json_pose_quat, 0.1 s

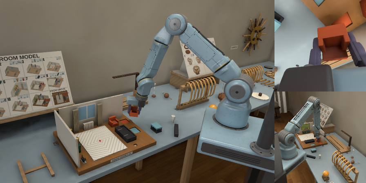R 537 -10 73, 15 -1 -99, 87 47 13, 45. Base. Camera 176 1079 702, 30 -87 -40, -93 -35 7
{"arm": {"position": [0.537, -0.010, 0.073], "rotation": [0.067, 0.515, 0.854, 0.035], "gripper": 0.045}, "base": [0.000, 0.000, 0.000]}

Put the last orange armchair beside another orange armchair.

{"arm": {"position": [0.574, -0.013, 0.073], "rotation": [0.083, 0.397, 0.914, 0.023], "gripper": 0.036}}
